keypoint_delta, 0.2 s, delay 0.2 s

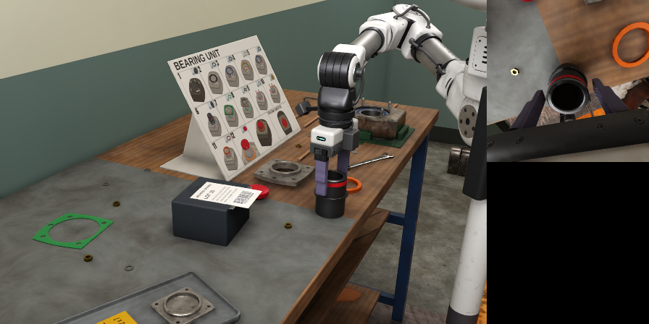R 177 440 980, 1 100 0, 58 0 81, 78. Base. Camera 1360, 0 38 93, 100 0 0

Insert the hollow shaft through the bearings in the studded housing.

R500500500518501525482501475 B500500500
